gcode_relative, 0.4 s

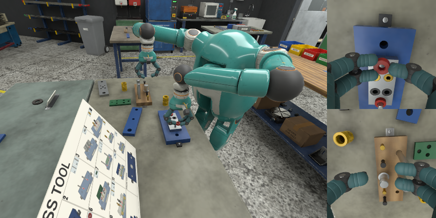R 379 -212 166, 0 -1 -100, 90 -43 0, 34, tips 0 -26 129, 12 25 130, -12 25 131. L 428 109 76, 0 0 -100, 90 -43 0, 12, tips 0 17 129, 12 -13 131, -12 -11 131. Base. Camera 834 517 553, -51 -65 -57, -80 60 3

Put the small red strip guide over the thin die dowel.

T1 G91 G1 X0.0 Y0.0 Z0.0 A0.0 B0.0 C0.0 S33.8
T2 G91 G1 X-7.3 Y-22.2 Z-12.6 A-0.1 B-0.1 C-0.5 S0.0
T2 M100 (index) 0.0 0.9 -0.6
